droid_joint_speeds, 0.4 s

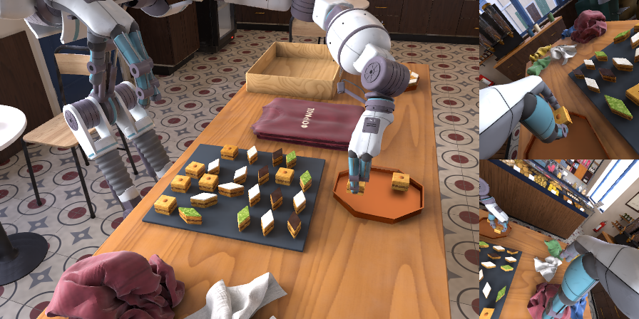R joints 25 109 11 127 -93 60 -134, 573 -391 406, 0 0 -100, 100 0 0, 119, tips 21 -14 152, 30 130 154, 6 130 155. L joints 105 27 -97 68 113 -48 -45, 851 19 73, -1 0 -100, -27 96 0, 20, tips 22 -31 153, 22 -88 155, 9 -55 81. Torso joints 478. Base. Camera 1122 -764 652, -53 65 -54, 79 61 -5

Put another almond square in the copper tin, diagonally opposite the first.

[0.00, 0.00, 0.00, 0.00, 0.00, 0.00, 0.00, 0.00, 0.000, 0.000, 0.000, 0.000, 0.000, 0.000, 0.000, 0.000, 0.000, -0.10, -0.01, 0.00, -0.03, -0.08, 0.08, -0.01, 0.96, 0.000, 0.005, 0.000, -0.002, -0.006, 0.000, 0.000, 0.000, 0.000, 0.000, 0.000, 0.000, 0.000]
